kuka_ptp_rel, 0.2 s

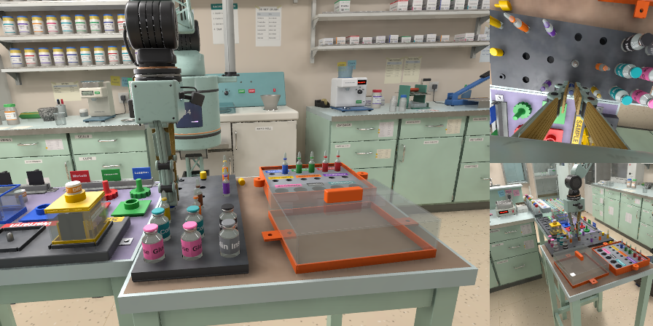R joints -2 61 83 -1 36 -87, 936 23 56, 0 -1 -100, 100 -1 0, 15. Torso joints 264. Base. Camera 1572 137 306, -96 8 -29, 9 100 -3

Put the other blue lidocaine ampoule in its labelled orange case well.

PTP_REL {A1 0.00, A2 -0.70, A3 0.19, A4 0.01, A5 0.49, A6 -0.01}
GRIP(11.0)
